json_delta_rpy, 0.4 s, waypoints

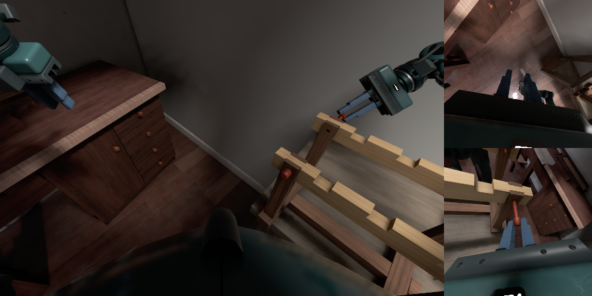R 493 -322 1059, -18 79 -58, 59 56 58, 14. L 445 350 1127, 26 0 -97, 0 -100 0, 26. Base. Head 0 48. Camera 108 0 1354, 67 0 -74, 0 -100 0

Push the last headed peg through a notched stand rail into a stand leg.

{"right": {"position": {"x": -5.8, "y": 6.2, "z": 0.8}, "rotation": {"roll": -0.9, "pitch": -0.2, "yaw": 0.0}, "grip": 0.11}, "left": {"position": {"x": 0.1, "y": 0.0, "z": -0.1}}, "head": {"pan": -0.1, "tilt": -0.1}}
